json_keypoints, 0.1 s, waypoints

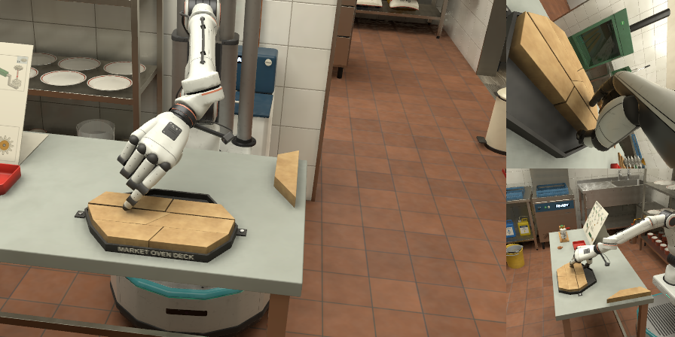R 773 -78 43, 16 -53 -83, 97 -7 23, 40, tips 22 25 177, 21 111 178, 9 62 105, -14 58 91, -30 54 82. Base. Camera 1934 143 730, -89 2 -46, -1 100 7
{"arm": {"points": [753.2, -13.6, 142.6, 743.2, -75.6, 36.0, 801.8, -79.6, 49.9], "thumb": [21.7, 24.7, 176.6], "index": [21.5, 110.6, 178.0], "middle": [9.0, 61.9, 104.8], "ring": [-14.2, 57.7, 90.6], "little": [-30.0, 54.2, 82.4]}, "base": [0.0, 0.0, 0.000]}

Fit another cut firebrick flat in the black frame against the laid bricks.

{"arm": {"points": [760.1, -14.0, 142.8, 750.0, -75.8, 36.3, 807.2, -79.7, 49.4], "thumb": [21.7, 25.7, 176.6], "index": [21.4, 110.8, 178.4], "middle": [9.0, 62.1, 103.7], "ring": [-14.3, 57.7, 92.7], "little": [-29.9, 55.4, 84.7]}, "base": [0.0, -0.4, 0.000]}
